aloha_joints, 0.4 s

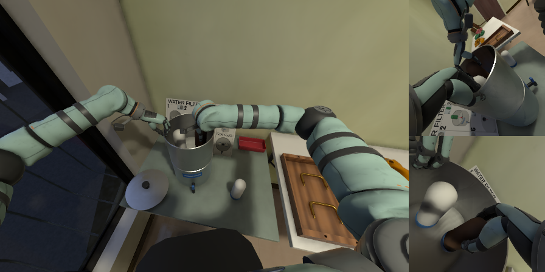R joints 76 41 -70 106 75 -99 112, 511 -60 301, 0 0 -100, 100 0 0, 48, tips 14 9 105, 18 70 106, 3 69 106. L joints 70 49 -58 84 133 -73 -31, 511 87 328, 0 -14 -99, -1 99 -14, 0, tips 13 -35 104, 18 -44 105, 3 -43 105. Torso joints 318. Base. Camera 105 -12 728, 67 -11 -73, -16 -99 1
[1.215, 0.857, -1.012, 1.463, 2.327, -1.274, -0.536, 0.00, 0.013, -0.035, 0.104, 0.018, -0.044, 0.105, 0.003, -0.043, 0.105, 1.331, 0.724, -1.229, 1.842, 1.316, -1.726, 1.952, 0.59, 0.014, 0.009, 0.105, 0.018, 0.070, 0.106, 0.003, 0.069, 0.106, 0.318, 0.000, 0.000, 0.000]

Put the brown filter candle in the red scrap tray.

[1.215, 0.857, -1.012, 1.460, 2.328, -1.275, -0.538, 0.00, 0.019, -0.073, 0.078, 0.016, -0.017, 0.087, 0.005, -0.025, 0.092, 1.234, 0.835, -1.122, 1.783, 1.425, -1.199, 0.858, 0.35, 0.017, 0.057, 0.086, 0.017, 0.038, 0.097, 0.004, 0.050, 0.100, 0.318, 0.000, 0.000, 0.000]
